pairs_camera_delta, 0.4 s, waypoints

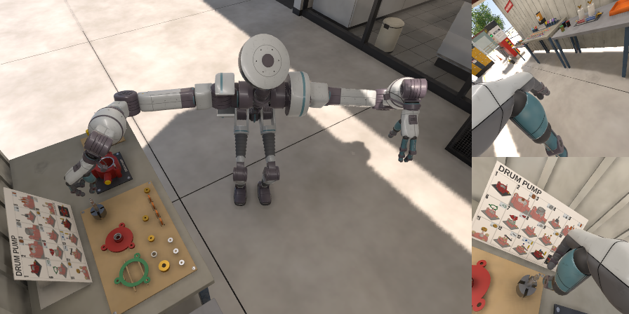R -629 146 1269, -3 68 73, -92 27 -28, 6, tips 22 38 153, 24 75 154, 9 54 92. L 710 -47 1327, 0 66 75, -2 -75 66, 119, tips 21 14 152, 30 -130 154, 6 -130 154. Base. Camera 1230, 0 -66 -75

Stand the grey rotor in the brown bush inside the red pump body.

R: position x=+1 y=+2 z=-2 rotation rx=-0.1 ry=+0.0 rz=+0.0 grip=+2 thumb thumb_x=+0 thumb_y=+0 thumb_z=+1 index index_x=+0 index_y=+3 index_z=+1 middle middle_x=-1 middle_y=+0 middle_z=+0 | base forward=+0 left=+0 turn_left=+0.0
